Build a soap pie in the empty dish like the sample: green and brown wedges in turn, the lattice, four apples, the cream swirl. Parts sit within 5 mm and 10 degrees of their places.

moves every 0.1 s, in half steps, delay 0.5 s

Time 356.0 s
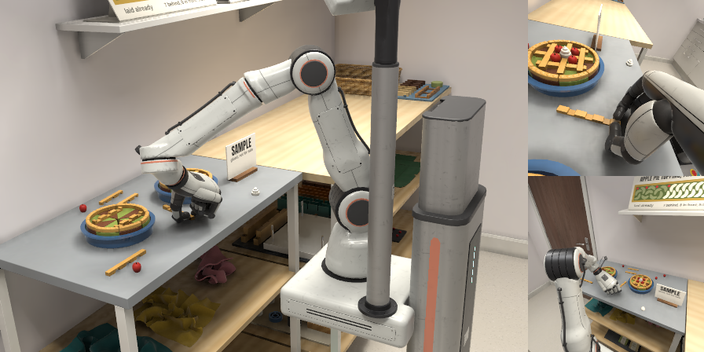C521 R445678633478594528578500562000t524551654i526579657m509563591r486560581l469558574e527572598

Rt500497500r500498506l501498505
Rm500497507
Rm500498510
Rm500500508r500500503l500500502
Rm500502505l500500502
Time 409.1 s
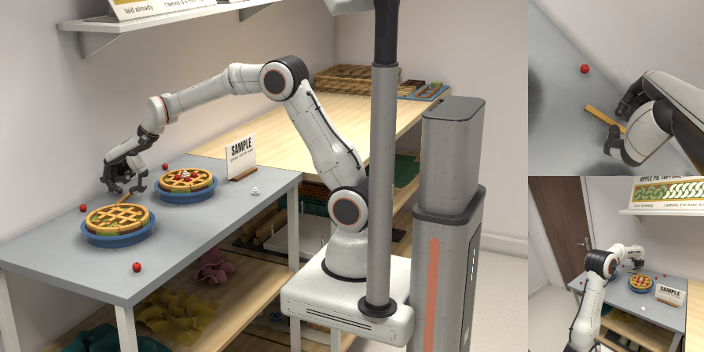C521 R393676675500600500403500524008t524546654i525588656m509562605r486557594l470555584e512582624

Ri499501502
Rt500503500i499499501
R503498500t500505500i500496501
R503494500
Rt500503500i500495500
Rt500502500i501495500
Rt500502500i501495500
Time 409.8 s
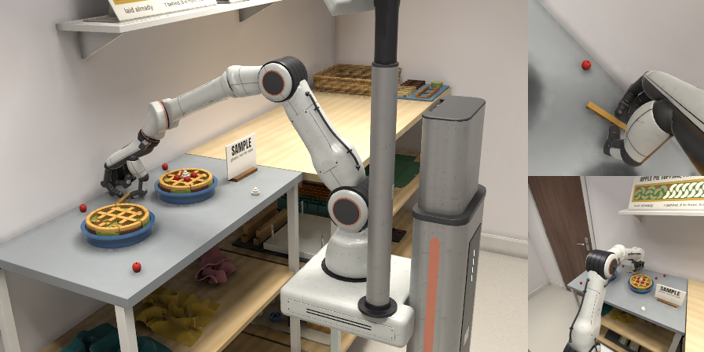C521 R392679675500600500403500524008t524546654i525587656m509562605r486557594l470555584e512582625

Rt500499500i500499500
Rt500501499i500498498r500500499l501500499
Rt501504498i501496497m500500496r500500496l501501497
R503496500t501507497i501494497l501501496
R503484500m500500495r500500496l501501496
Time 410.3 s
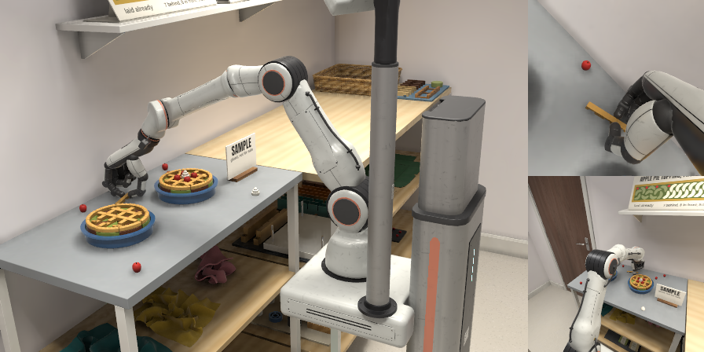C521 R393678675500600500403500524000t524551654i526581657m509561605r486557594l470555584e512582624

R501470498t501507497i501494497m500500495r500500496l501501496
R500456487500492500500i501493497r500500496
R502452473500484500500m500500496r500501496l500501497
R500454456499476502500m500500496r500501496l500501497
R502460442499468502500
